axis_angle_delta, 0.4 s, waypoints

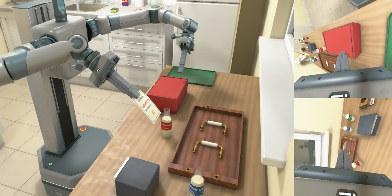R 657 -449 272, 82 -3 -58, -57 2 -82, 0. L 694 95 138, -1 -64 -77, 1 77 -64, 0. Base. Camera 966 -1162 714, -30 81 -50, 94 34 -1

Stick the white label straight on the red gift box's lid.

right position: 0.2 16.1 1.4; rotation: 0.32 0.10 0.94 1.4; gripper: 0.0
left position: 0.0 0.0 0.0
base: 0.0 0.0 0.0
